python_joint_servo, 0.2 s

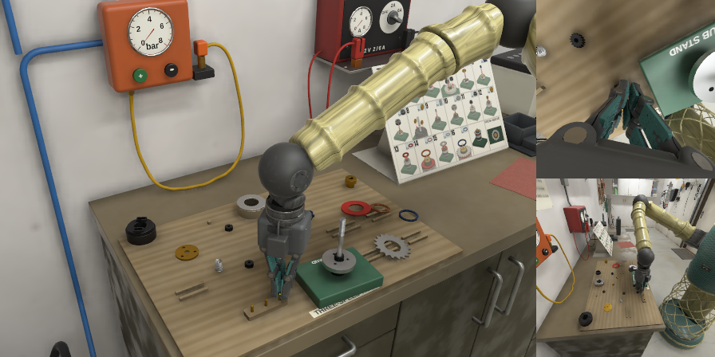R joints 122 35 53 116 -73 -64 138, 649 -101 40, -1 0 -100, -94 -35 0, 4. Torso joints 591. Camera 251 449 654, 53 -68 -51, -78 -62 1
arm.servo_j([2.121, 0.608, 0.922, 2.025, -1.267, -1.120, 2.410])
arm.gripper.move(0.004)
torso.move(0.591)

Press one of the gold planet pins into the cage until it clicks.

arm.servo_j([2.129, 0.610, 0.923, 2.026, -1.260, -1.125, 2.407])
arm.gripper.move(0.000)
